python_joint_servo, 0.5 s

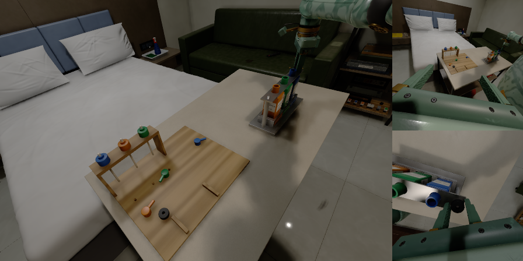R joints -50 51 83 38 91 -104 143, -117 -788 162, 0 0 -100, -34 -94 0, 34. L joints 38 51 -25 125 -93 69 -54, 395 107 425, 14 -93 -35, -99 -13 -6, 110. Torso joints 433. Base. Camera 350 -117 509, -1 -74 -67, -99 12 -12
right.servo_j([-0.876, 0.882, 1.453, 0.666, 1.591, -1.809, 2.504])
right.gripper.move(0.034)
left.servo_j([0.668, 0.890, -0.430, 2.181, -1.626, 1.209, -0.943])
left.gripper.move(0.110)
torso.move(0.433)
base.move(0.000, 0.000, 0.000)

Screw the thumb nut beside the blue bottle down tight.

right.servo_j([-0.877, 0.876, 1.454, 0.676, 1.585, -1.803, 2.115])
right.gripper.move(0.040)
